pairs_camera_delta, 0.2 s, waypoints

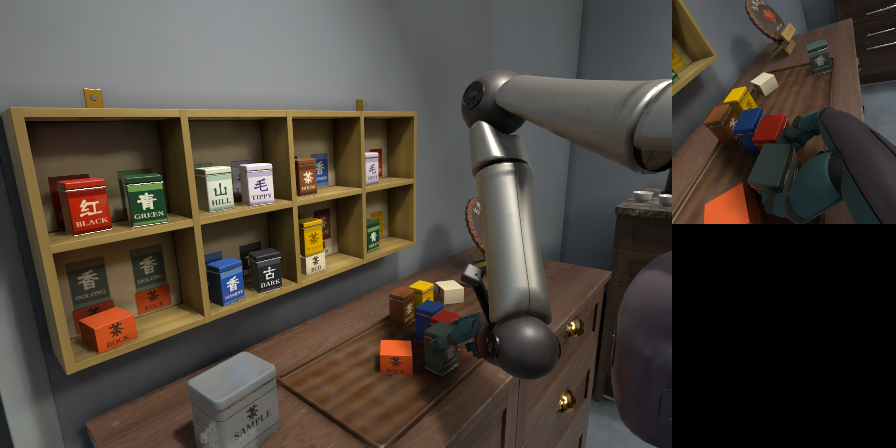R 199 203 718, -53 42 74, 75 -18 64, 47, tips 15 16 124, 23 77 125, 6 78 125, -10 41 57, -22 41 52. Base. Camera 1241, -4 -97 -22

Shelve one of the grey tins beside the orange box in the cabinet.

position x=-3 y=-45 z=-11 rotation rx=+0.0 ry=+0.0 rz=+0.0 grip=-15 thumb thumb_x=+1 thumb_y=+17 thumb_z=-3 index index_x=+0 index_y=-9 index_z=-1 middle middle_x=+0 middle_y=-9 middle_z=-2 ring ring_x=+0 ring_y=+0 ring_z=+0 little little_x=+0 little_y=+0 little_z=+0 | base forward=+0 left=+0 turn_left=+0.0
